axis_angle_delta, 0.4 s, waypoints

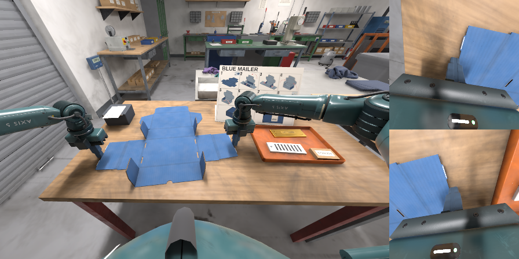R 516 -218 19, 0 -1 -100, 3 -100 1, 0. L 491 367 18, -1 1 -100, 4 -100 -1, 0. Base. Head -4 40. Camera 114 -6 446, 76 -5 -64, -7 -100 0

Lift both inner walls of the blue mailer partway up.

right position: 0.0 0.9 3.5; rotation: 0.99 -0.11 0.03 0.3
left position: 0.0 -0.9 3.5; rotation: -0.68 0.10 -0.72 0.3
base: 0.0 0.0 0.0
head: 0.7 -0.1
